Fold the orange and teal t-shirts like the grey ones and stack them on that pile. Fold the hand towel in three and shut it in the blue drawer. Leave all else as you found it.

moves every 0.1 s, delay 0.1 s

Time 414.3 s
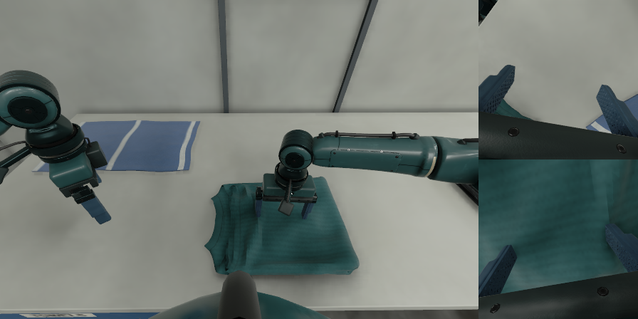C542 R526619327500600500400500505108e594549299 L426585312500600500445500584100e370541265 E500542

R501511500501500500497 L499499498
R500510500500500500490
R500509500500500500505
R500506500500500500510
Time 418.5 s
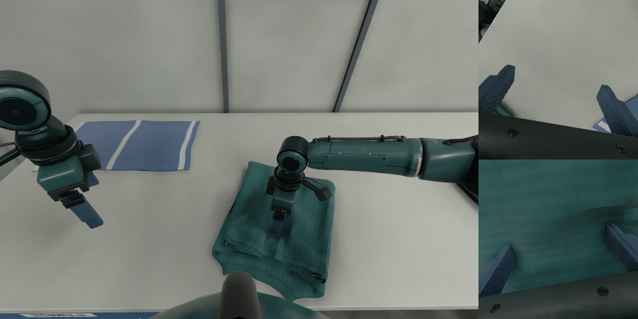C542 R526625332500600501470501405108e591549301 L425584310500600500450500586100e369541263 E500542

R500503493500487500500
R501503493500487500500
R501503493499488500500
R501503493499488499500
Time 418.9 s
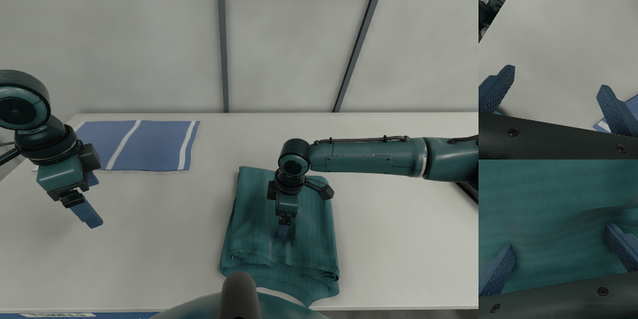C542 R526625330500600501487501401108e592548300 L425584310500600500450500586100e369541263 E500542

R501503493499488499500
hold
R500503497499497500500
hold
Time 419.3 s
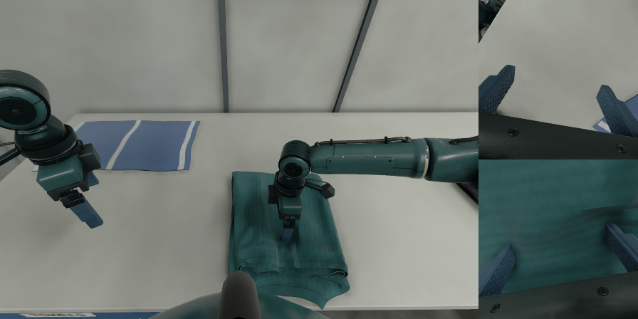C542 R526625328500600500500500400108e592548300 L425584310500600500450500586100e369541263 E500542

hold
R501503499
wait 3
R501503491500497500500
R501503483500494500500
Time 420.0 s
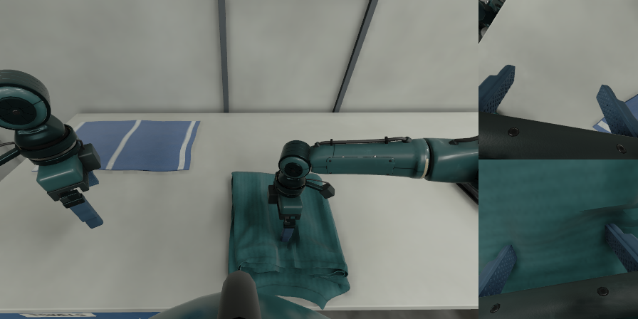C542 R526625328500600500501500400108e592548300 L425584310500600500450500586100e369541263 E500542

R501503477499495499500
R501502475
R501502473499499500500
R501503472e506500496
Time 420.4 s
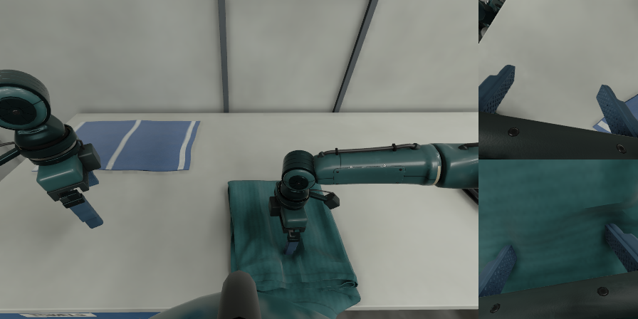C542 R526625319500600500506500400108e595548299 L425584310500600500450500586100e369541263 E500542

R501503472e504500497
R501502473e504501497
R501502473e504502497
R501502475
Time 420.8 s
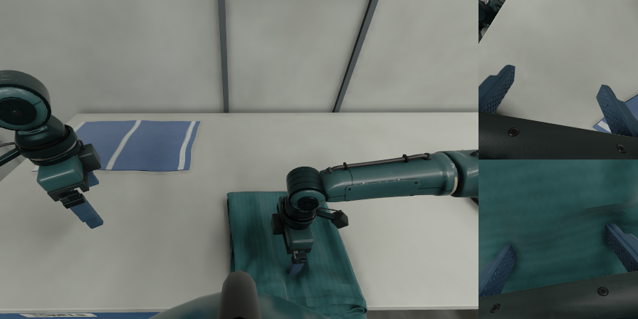C542 R526625308500600501507501400108e597548297 L425584310500600500450500586100e369541263 E500542

R501502483
hold
hold
hold
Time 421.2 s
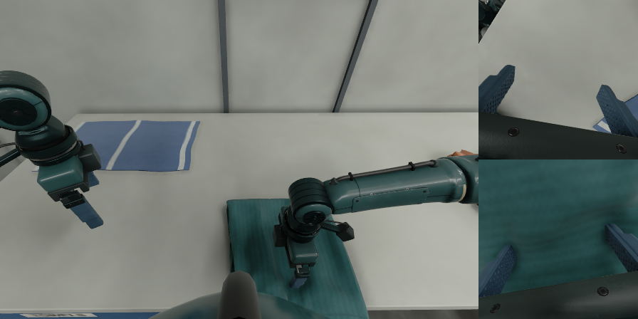C542 R526625303500600500507500400108e598548296 L425585310500600500450500586100e369541263 E500542

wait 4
R501487499
R503471499500501499500 L502500499500501500503
R509466499500502499500 L512500496500506500500
R516469498500502500500 L523500493500512500500
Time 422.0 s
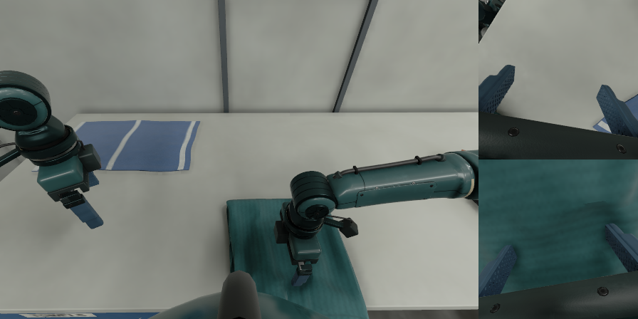C542 R527619302500600500506500400108e599545296 L426585310500600500450500587103e369541263 E500542

R519471498 L529500492500515501500
R519472497500501500500 L530500491500515501504e512498522
R518472498500502500500 L529500491500514500500
R518472498499502499500 L528500491500514500503
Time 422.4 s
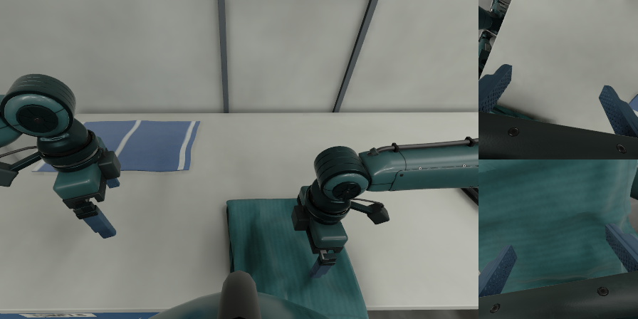C542 R534606301500600501504501400108e607538290 L437585307499600500468499595107e373541271 E500542

R519472498499502499500 L529500491499515500500
R517474498500502500500 L527500492499514500500
R511484498 L517500495500508500500
R504494500
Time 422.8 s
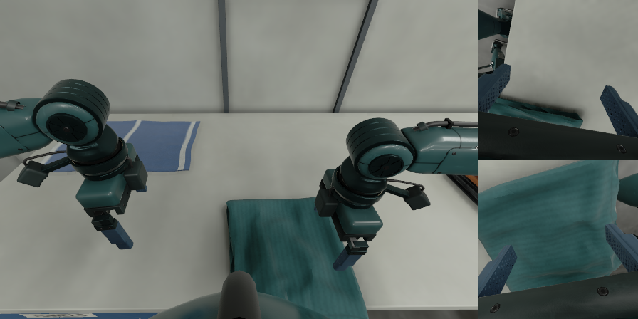C542 R542594300500600500500500400108e615533282 L449585303499600500489500599110e380542281 E500542

hold
hold
hold
B495498500
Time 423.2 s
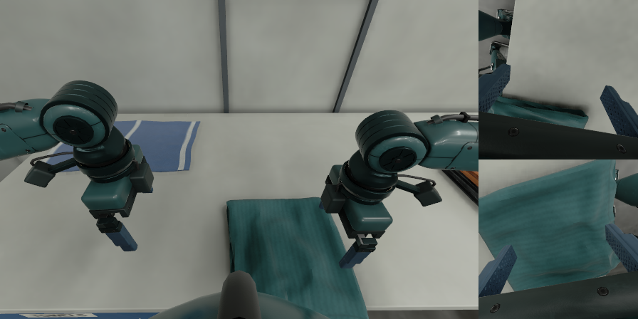C542 R543593300500600500500500400108e615533281 L450585303499600500491500600110e381542282 E500542

B485495500
B474492500
B465489500
B457485500
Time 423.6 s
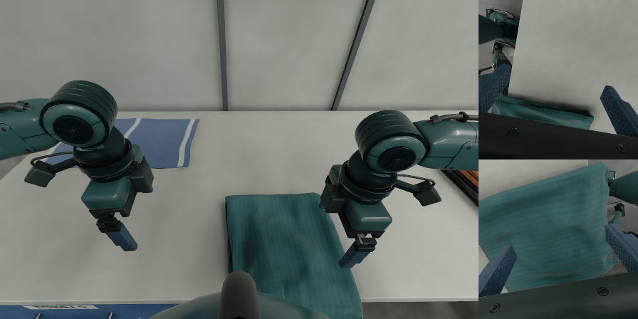C542 R543593300500600500500500400108e615533280 L450585302500600500491500600110e380542281 E500542

B449483500
B443481500
B439480500
B437479500
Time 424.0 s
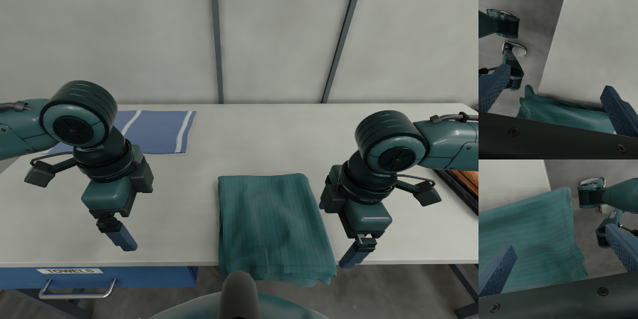C542 R543593300500600500500500400108e615533281 L450585303500600500491500600110e380542282 E500542

B436479500
B437479500
B440480500
B445482500
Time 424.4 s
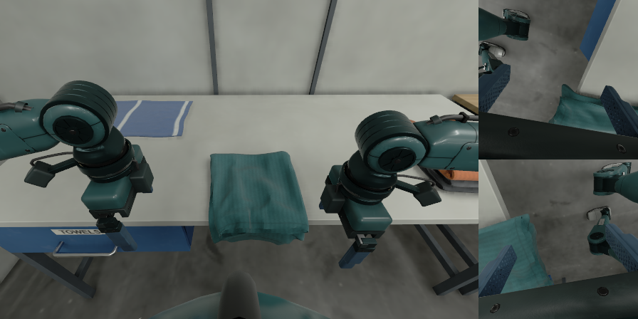C542 R543593300500600500500500400108e615533281 L450585303500600500491500600110e380542282 E500542

B451484500
B459486500
B467489501
B477493500
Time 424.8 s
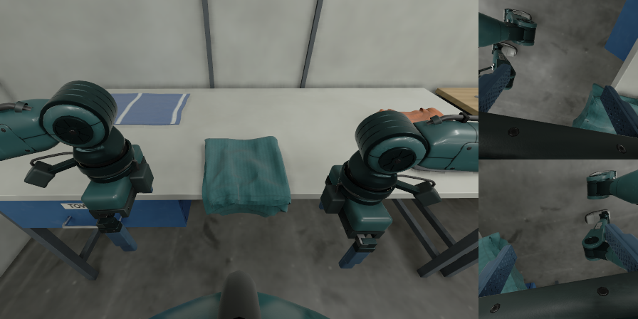C542 R543593300500600500500500400108e615533281 L450585303499600500491500600110e380542282 E500542

B487496500
hold
hold
hold
